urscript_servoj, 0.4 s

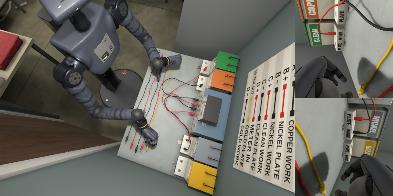R joints 14 19 -16 108 -24 -74 -17, 576 -338 55, 23 -78 -58, 96 27 1, 11, tips 15 28 125, 15 65 126, 6 43 74, -10 40 66, -21 39 60. L joints 18 19 -37 115 -39 -114 12, 461 277 52, -15 75 -64, -97 -23 -3, 12, tips 15 -28 124, 15 -66 125, 7 -44 74, -10 -40 66, -21 -39 60. Torso joints 664. Base. Camera 573 -275 975, -17 20 -97, 88 48 -5
servoj([0.2399, 0.3272, -0.2755, 1.8926, -0.4253, -1.2836, -0.2908]) # right
rq_move(226) # right
set_thumb([0.015, 0.028, 0.125]) # right
set_index([0.015, 0.065, 0.126]) # right
set_middle([0.006, 0.043, 0.074]) # right
set_ring([-0.010, 0.040, 0.066]) # right
set_little([-0.021, 0.039, 0.060]) # right
servoj([0.3128, 0.3286, -0.6544, 2.0034, -0.6772, -1.9921, 0.2060]) # left
rq_move(224) # left
set_thumb([0.015, -0.028, 0.124]) # left
set_index([0.015, -0.066, 0.125]) # left
set_middle([0.007, -0.044, 0.074]) # left
set_ring([-0.010, -0.040, 0.066]) # left
set_little([-0.021, -0.039, 0.060]) # left
set_torso([0.664])
set_base([0.000, 0.000, 0.0000])

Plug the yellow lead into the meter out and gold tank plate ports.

servoj([0.2265, 0.3184, -0.2652, 1.8743, -0.4805, -1.3095, -0.2563]) # right
rq_move(225) # right
set_little([-0.021, 0.039, 0.059]) # right
servoj([0.2557, 0.3126, -0.6428, 2.0029, -0.7594, -1.9583, 0.1140]) # left
set_thumb([0.015, -0.027, 0.124]) # left
set_little([-0.021, -0.039, 0.059]) # left
set_base([0.000, 0.000, 0.0003])
